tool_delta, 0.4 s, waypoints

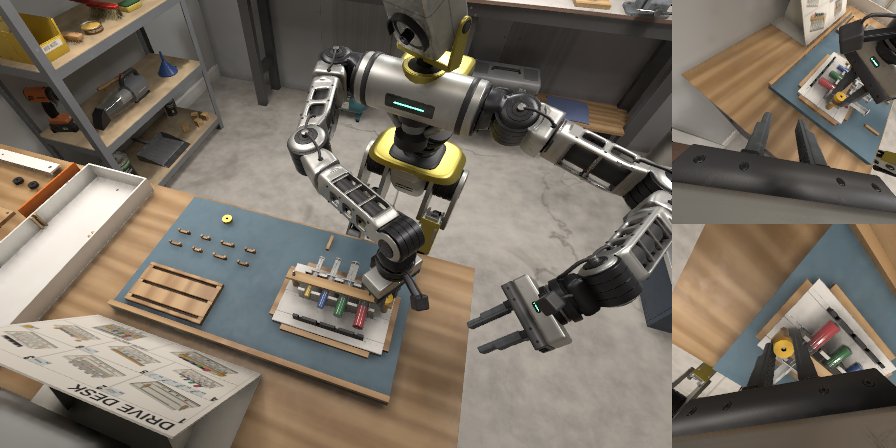R 102 672 331, 0 100 0, -79 0 -61, 25. L 249 601 221, -73 67 -14, -19 1 98, 34. Base. Camera 771, 0 79 62, 100 1 0

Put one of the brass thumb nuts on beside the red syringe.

R500500500500500500512 L500500500500499501500 B500500500
